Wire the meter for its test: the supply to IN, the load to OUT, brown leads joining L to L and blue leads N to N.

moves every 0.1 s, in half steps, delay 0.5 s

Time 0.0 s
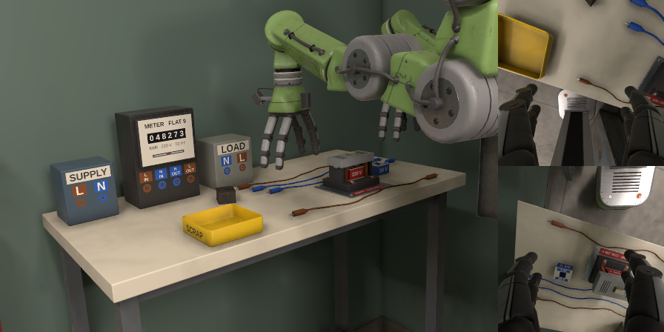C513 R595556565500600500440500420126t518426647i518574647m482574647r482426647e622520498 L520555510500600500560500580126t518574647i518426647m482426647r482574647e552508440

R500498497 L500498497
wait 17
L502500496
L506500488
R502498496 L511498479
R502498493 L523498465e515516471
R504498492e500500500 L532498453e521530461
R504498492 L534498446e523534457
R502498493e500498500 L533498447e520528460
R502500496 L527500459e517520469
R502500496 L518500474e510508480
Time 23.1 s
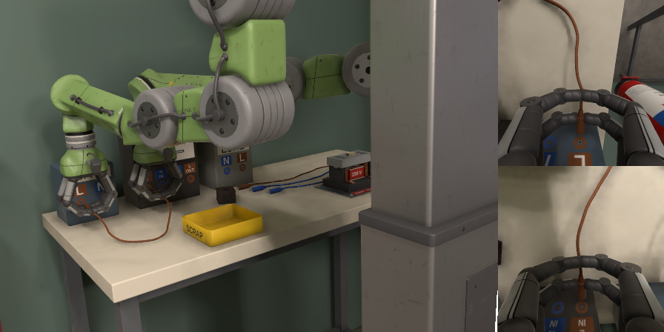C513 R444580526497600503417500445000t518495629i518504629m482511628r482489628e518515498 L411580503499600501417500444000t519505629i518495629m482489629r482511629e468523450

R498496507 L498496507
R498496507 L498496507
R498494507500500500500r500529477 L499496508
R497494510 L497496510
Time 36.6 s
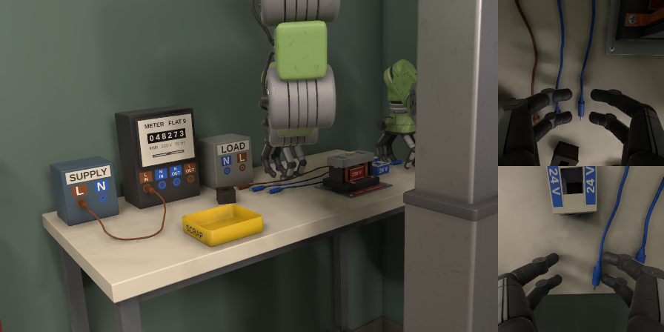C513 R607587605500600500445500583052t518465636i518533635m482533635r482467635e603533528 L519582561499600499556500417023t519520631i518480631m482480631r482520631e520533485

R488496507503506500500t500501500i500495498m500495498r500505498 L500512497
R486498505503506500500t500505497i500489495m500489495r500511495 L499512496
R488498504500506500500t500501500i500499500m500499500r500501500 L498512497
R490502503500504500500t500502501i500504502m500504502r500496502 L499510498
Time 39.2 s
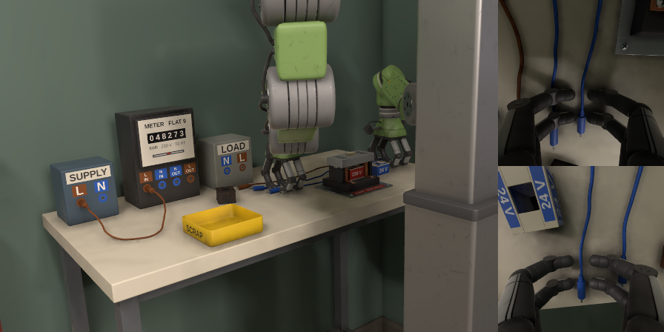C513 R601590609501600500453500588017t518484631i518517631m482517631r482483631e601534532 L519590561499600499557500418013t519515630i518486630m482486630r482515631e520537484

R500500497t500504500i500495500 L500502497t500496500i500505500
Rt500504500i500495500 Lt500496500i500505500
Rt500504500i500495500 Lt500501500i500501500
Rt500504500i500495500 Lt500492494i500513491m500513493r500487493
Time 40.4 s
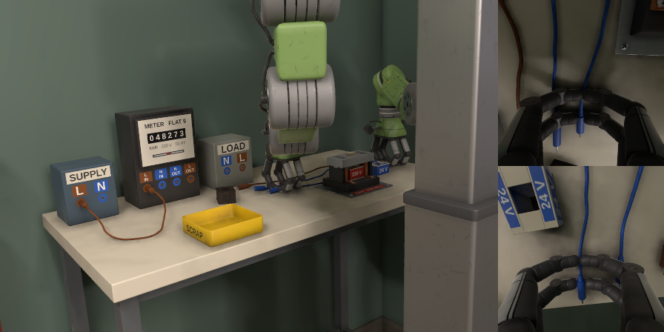C513 R601590609500600500453500589000t518492630i518506630m482511629r482488629e601534532 L519591561499600499557500418000t519506628i518496629m482489628r482511628e520537484

R500462497t500519485 L500462497
R500468497i500470473 L500468497r500470476
R500478497t499520483i500470472m500471477 L500478497t500480484m500530476
R499488498
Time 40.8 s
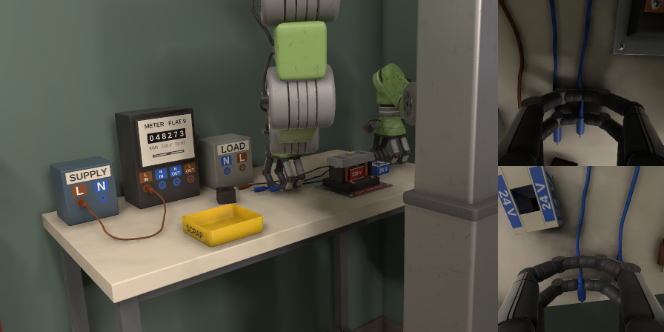C513 R601588609501600500454500589000t518495628i518503629m482511628r482489628e601533532 L519588561499600500556500417000t519506629i518496630m482489628r482511628e520536484

hold
hold
L499498498
R499496496 L498498497
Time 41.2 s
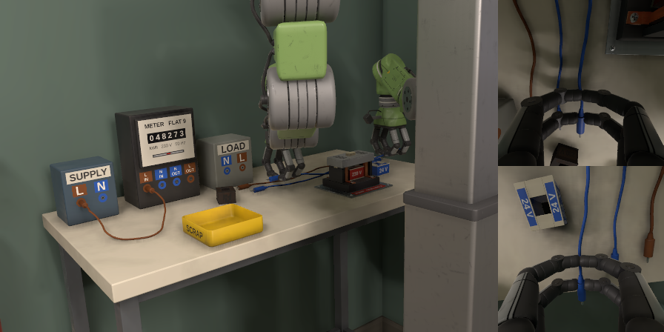C513 R601581609501600501454500589000t519494630i518505630m482510628r482489628e601531532 L519581560499600500556500417000t518506629i518496630m482490629r482511629e520534485

R487492490500498500500 L488494491
R474488482500496500500 L477488483500502500500
R453478471501496502500 L457478473500504500500
R431470459501494502500 L439470463500506500500
R413464448503490500500e476488463 L425464454499508498500e485496487
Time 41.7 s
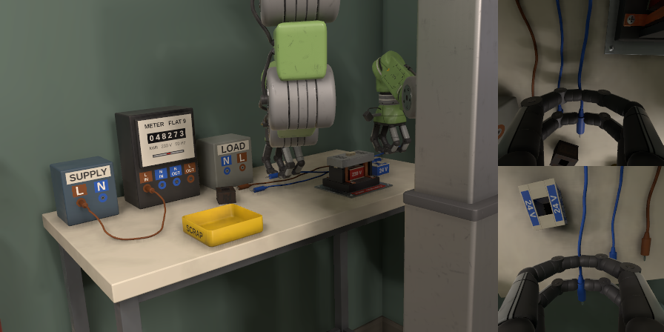C513 R601580609501600500454500589000t518494630i518504630m482510628r482489628e601531533 L519581561499600499556500417000t518506629i518496630m482490629r482511629e520533485

R399462441503488500500 L416462449499510498500
R394462437501486502500 L413464448499514498500
R395466434500484503500 L413466448497516500500
R396468436502480503500 L417468450496518501500
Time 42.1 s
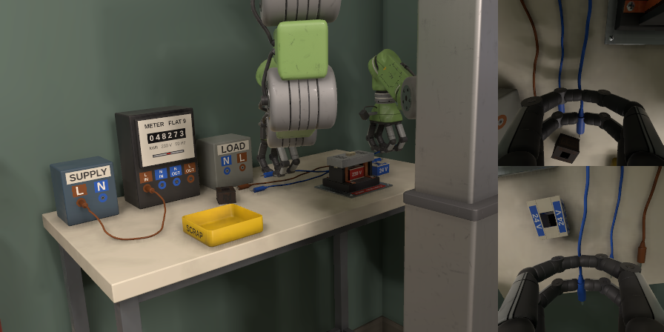C513 R594577605500600501452499588000t518494630i518504630m482510628r482489628e598530528 L512578557499600500555500416000t518506629i518496630m482490629r482511629e517533481

R394472437502476503500 L421472452496522501500
R393476436502474503500 L425476454497526500500
R395478434502472506500 L428478455497528500500
R395482434502468506500 L430482455496528501500
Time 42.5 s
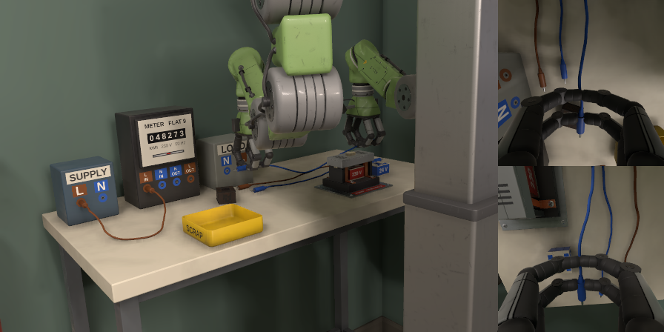C513 R573570593500600503444498583000t518494630i518504630m482510628r482489628e593528519 L495570547500600499547499412000t518506629i518496630m482490629r482511629e511530475

R395484434502466506500 L433484455496530501500
R395486434503464508500 L433486455496532501500
R395488434503464508500 L434488457496534501500
R397490435503462508500 L436490459496536501500
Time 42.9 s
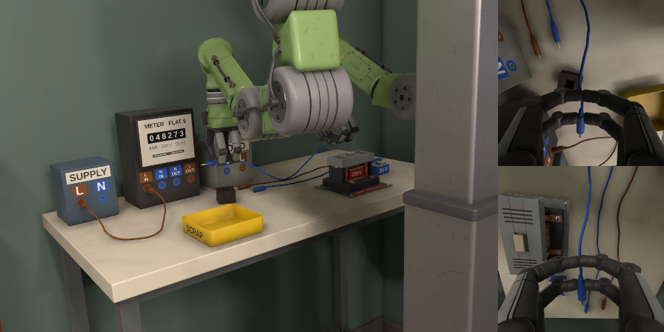C513 R551564580498600505431495572000t518494630i518504630m482510628r482489628e589528514 L479565537501600498532497405000t518506629i518496630m482490629r482511629e506525470

R396490436503460508500e462490494 L438490459496536501500e488490497
R396492436502460509500e459488496 L440492461496538501500
R396494436502458509500 L441492462496540501500
R399498436502456509500 L442498461494540502500
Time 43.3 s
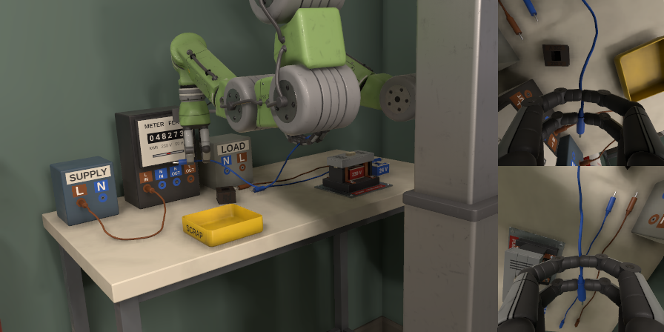C513 R528561567493600506415490552000t518494630i518504630m482510628r482489628e582528512 L464562528500600495510495401000t518506629i518496630m482490629r482511629e502520467

R398498439501454512500 L445498464495542504500
R399502441500452513500 L448502464495544504500
R399504441500450513500 L449504466495546504500
R399510441498448511500 L452510466495548504500
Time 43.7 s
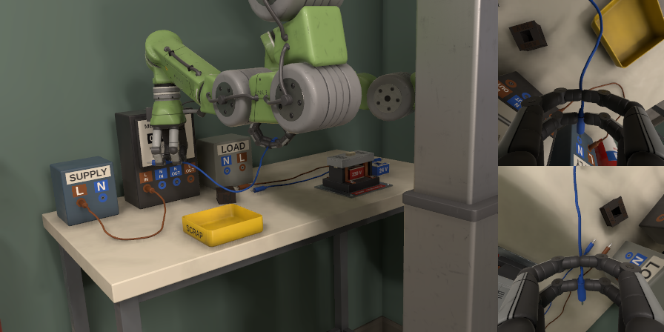C513 R506560553487599505405486526000t518494630i518504630m482510628r482489628e573527511 L451560519498600492483492402000t518506629i518496630m482490629r482511629e498517466

R400516445497448512500 L453516471495548504500
R408528455497452512500 L456528478496544505500
R415538464496456511500 L457538487496540505500
R430550481496466508500 L464550495498532504500
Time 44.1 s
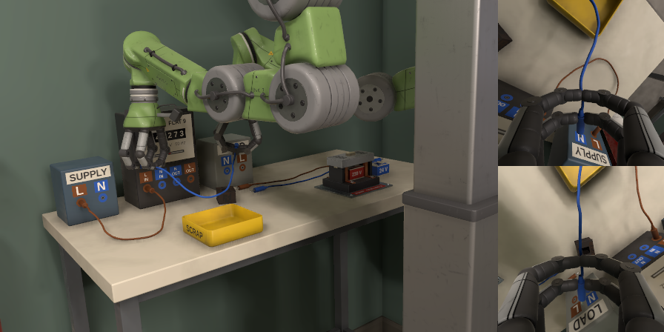C513 R484560540479598500402480493000t518494630i518504630m482510628r482489628e561526511 L438560512494599490454488412000t518506629i518496630m482490629r482511629e494516464

R446558498498476507500 L469556506500522503500
R466556511499488506500 L480554513500512503500
R481546517499496506500 L488544517
R493530518 L495528514
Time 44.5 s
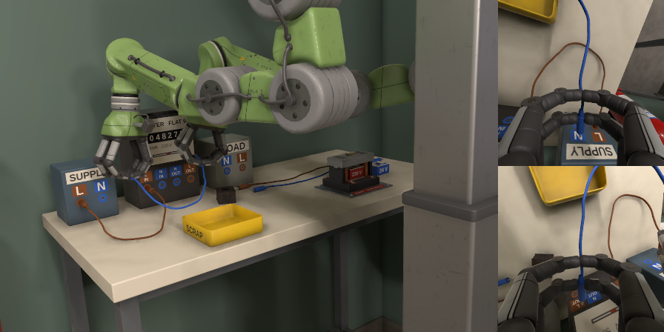C513 R463565529475596490412473460000t518494630i518504630m482510628r482489628e549523511 L428565506488599490428485433000t518506629i518496630m482490629r482511629e492519463

R498516511 L499514508
L501502504
hold
hold
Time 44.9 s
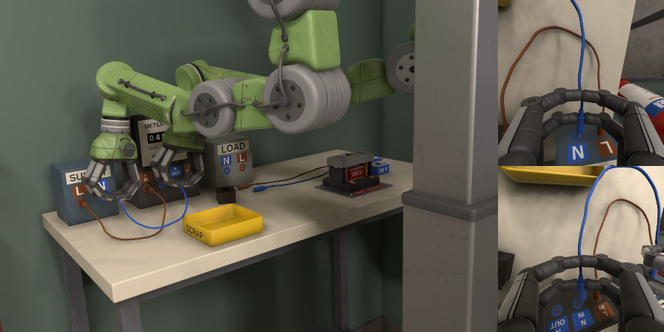C513 R452576528474595485420470448000t518494630i518504630m482510628r482489628e542522513 L421577508486599490419483444000t518506629i518496630m482490629r482511629e489523464

L502498499
hold
R504498502
R504498502
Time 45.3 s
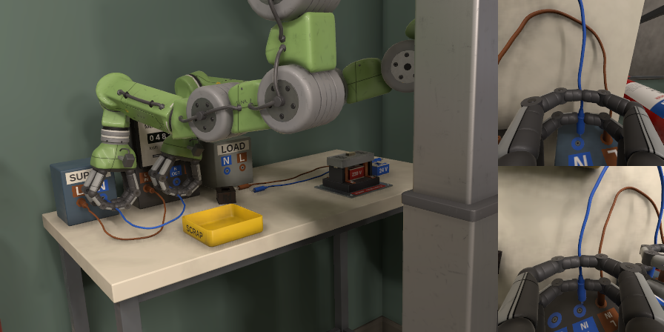C513 R451580529473595484421469448000t518494630i518504630m482510628r482489628e542522514 L420580510485598491419483444000t518506629i518496630m482490629r482511629e488524465

R505498504 L506496501
R507498502
hold
hold
R503498500
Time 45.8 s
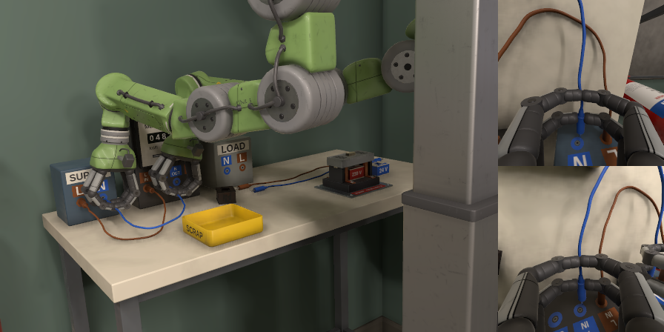C513 R451580530473595485421469448000t518494630i518504630m482510628r482489628e542522514 L420580510485598491419483444000t518506629i518496630m482490629r482511629e488524465

hold
L503498500
R502500503 L504498505
R500500507 L502498509
